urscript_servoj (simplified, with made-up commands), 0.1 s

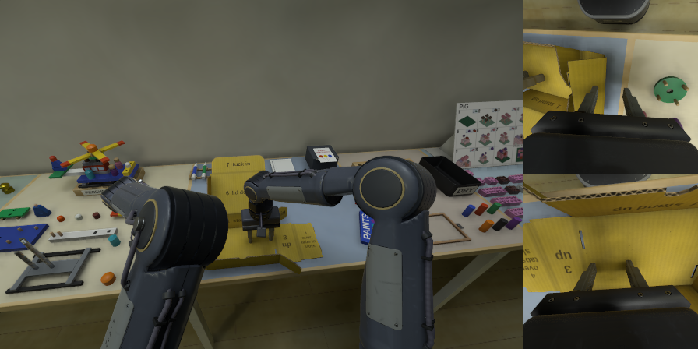R joints -14 42 12 90 -31 60 42, 486 -55 15, 1 0 -100, 0 100 0, 54. L joints -49 56 -86 99 -125 -78 132, 463 199 53, 3 -29 -96, 2 96 -29, 45. Torso joints 346. Base. Camera 57 -9 613, 78 -9 -62, -11 -99 0
right: servoj([-0.2383, 0.7357, 0.2173, 1.5765, -0.5461, 1.0516, 0.7303])
right: rq_move(130)
left: servoj([-0.8508, 0.9704, -1.4949, 1.7325, -2.1754, -1.3569, 2.3105])
left: rq_move(150)
set_torso([0.346])
set_base([0.000, 0.000, 0.0000])

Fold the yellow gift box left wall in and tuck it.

right: servoj([-0.2311, 0.7560, 0.2096, 1.5929, -0.5532, 1.0216, 0.7345])
left: servoj([-0.9793, 0.9199, -1.5292, 1.8089, -2.1215, -1.2857, 2.3086])
set_base([0.000, 0.000, -0.0002])
